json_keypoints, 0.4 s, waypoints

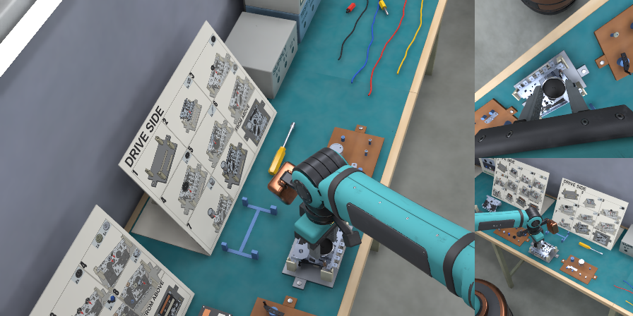R 569 -129 858, 0 0 -100, 7 100 0, 40. Camera 178 419 2014, 45 -42 -79, -77 -63 -10
{"arm": {"points": [569.3, -129.1, 977.6, 567.0, -159.5, 857.7, 571.2, -99.3, 857.5]}}

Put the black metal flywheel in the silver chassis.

{"arm": {"points": [569.3, -128.6, 959.7, 567.3, -156.4, 839.8, 571.1, -101.4, 839.6]}}
